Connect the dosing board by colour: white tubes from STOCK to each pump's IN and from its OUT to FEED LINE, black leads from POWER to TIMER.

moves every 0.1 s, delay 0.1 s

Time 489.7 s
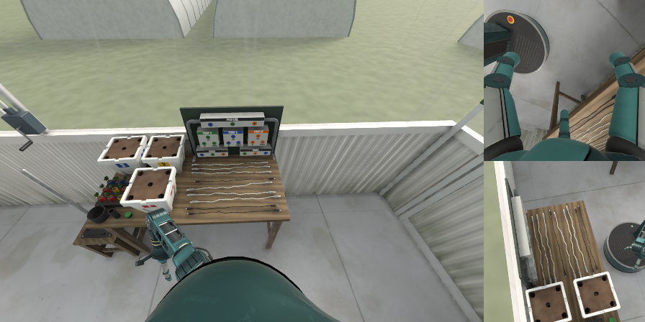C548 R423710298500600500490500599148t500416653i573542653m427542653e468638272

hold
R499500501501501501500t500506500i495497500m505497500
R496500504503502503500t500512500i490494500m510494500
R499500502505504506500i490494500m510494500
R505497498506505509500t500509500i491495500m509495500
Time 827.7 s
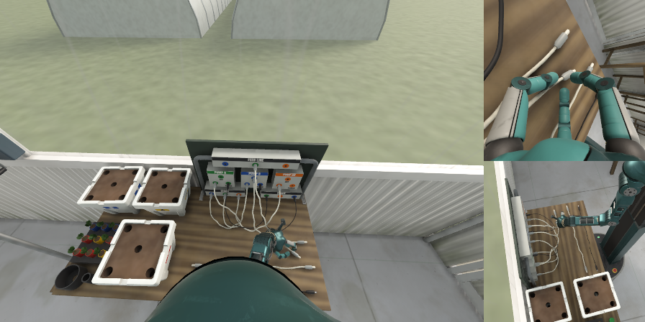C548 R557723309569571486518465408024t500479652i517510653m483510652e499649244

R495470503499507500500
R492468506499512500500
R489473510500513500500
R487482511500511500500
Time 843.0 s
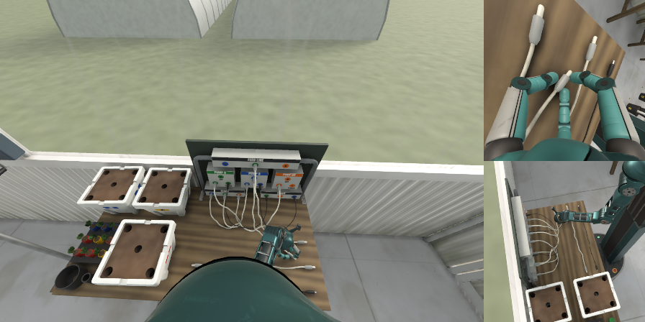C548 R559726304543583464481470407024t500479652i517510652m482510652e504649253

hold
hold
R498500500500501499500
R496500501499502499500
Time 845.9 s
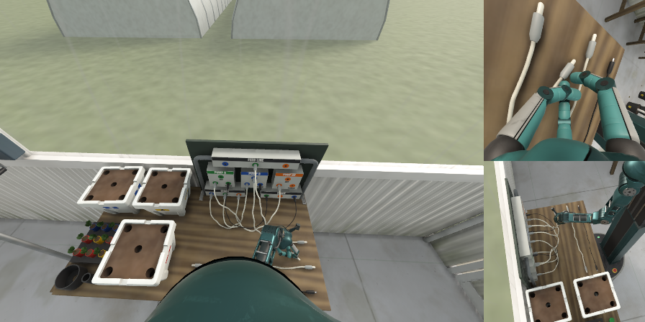C548 R558726305544582463479470407011t500521634i517510652m500500645e503649254

R500499500e498511496
Re498513496
Re498515496
Re498517496
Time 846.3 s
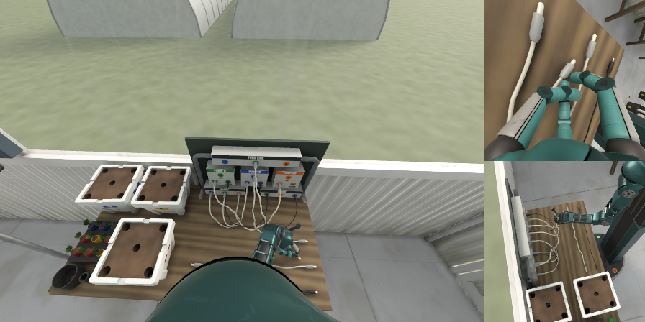C548 R558722305544582463479470407011t500521634i517510652m500500645e503649252

Re498519496
Re498520496
Re498520497
Re499520498
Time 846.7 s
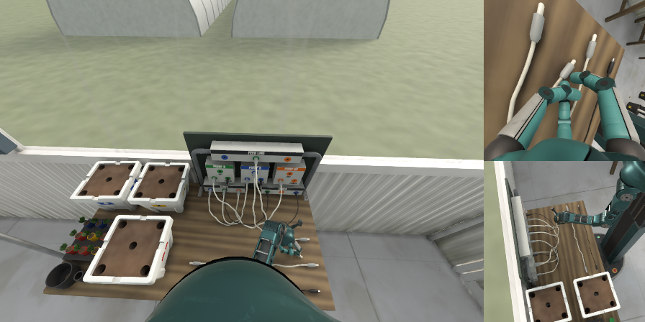C548 R558714305544582463479470407011t500521633i517510652m500500646e502649250

Re499520499
Re500520499
Re500520500
R500500500e500520500
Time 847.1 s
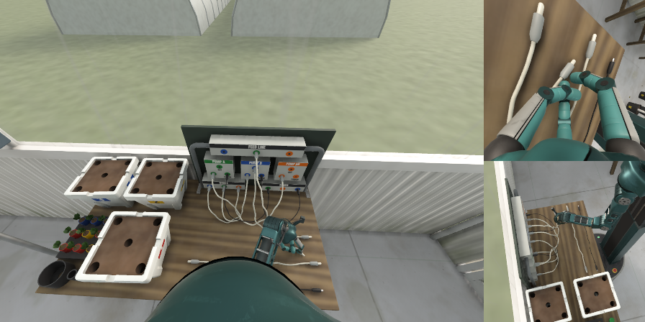C548 R558705305544582463479470407011t500521633i517510652m500500646e501649249

Re500518501
Re501515501
R500500500e501512501
Re501509501
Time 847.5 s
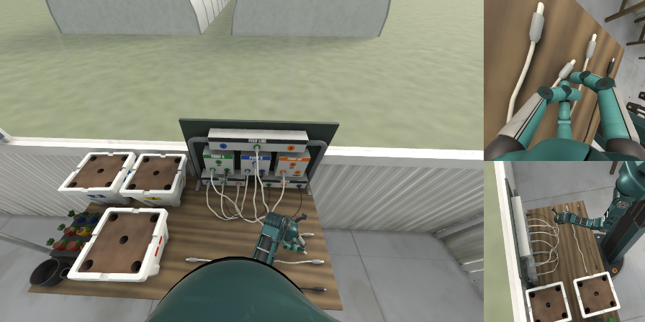C548 R558697305544582463479470407011t500521634i517510652m500500645e502649249

R500501500
Re500503501
hold
hold
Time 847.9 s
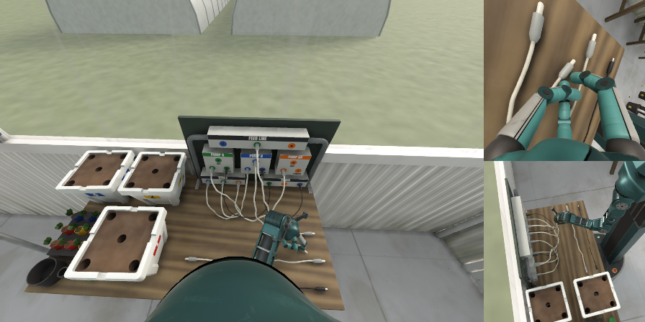C548 R558694305544582463479470407011t500522633i517510652m500500645e502649250

hold
hold
Rt500503493m490506504
Rt500486507m487508506
Rt500481509m486508506
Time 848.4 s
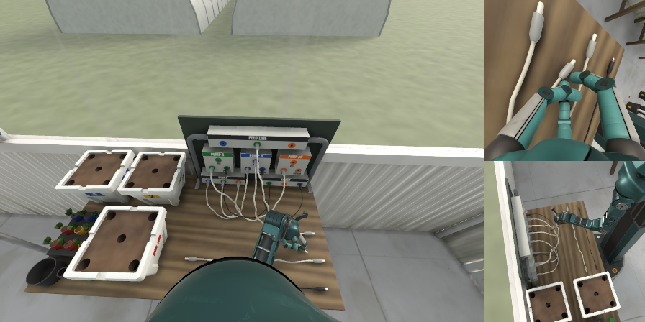C548 R558694305544582463479470407014t500523630i517510652m497502647e502649250

Rt500480511
Rt500479509m495503502
Rt500484506
hold
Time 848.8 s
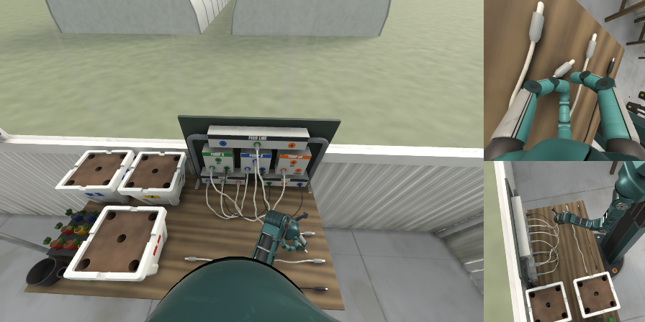C548 R558694305544582463479470407010t500497644i517510652m485508652e502649250

hold
Rt500496502
Rt500492506
hold
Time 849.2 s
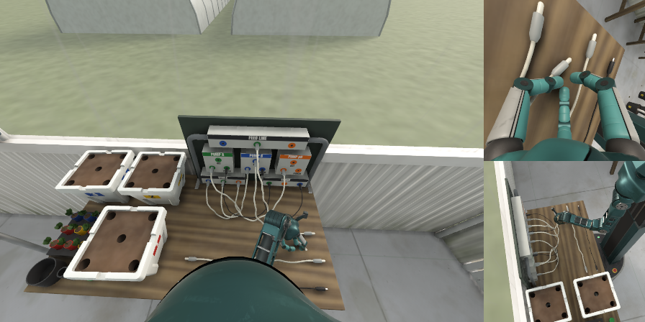C548 R558694305544582463479470407016t500488647i517510652m485509652e502649250

hold
Rt500498501
hold
R500497500
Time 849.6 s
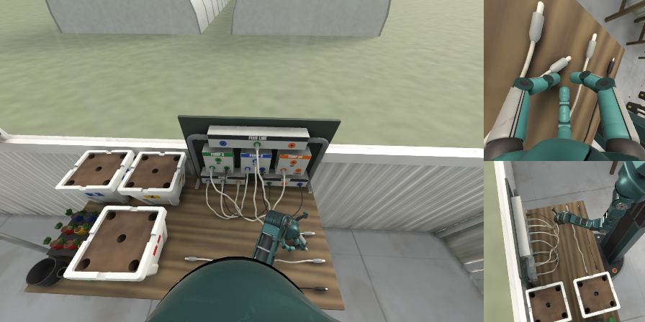C548 R558694305544582463479470407020t500482652i517510652m485509652e502649250

R500493500
R500491502498502497500
R500492506494506492500
R499494508491508489500
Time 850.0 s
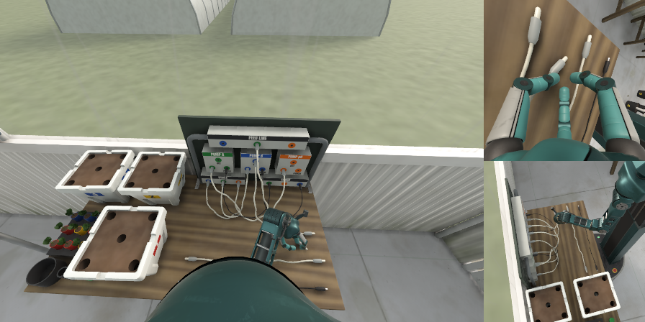C548 R558691305546579460475468408020t500482652i517510652m485509652e502649251

R499495509490509488500
R499496507492507491500
R499498503496503495500
hold
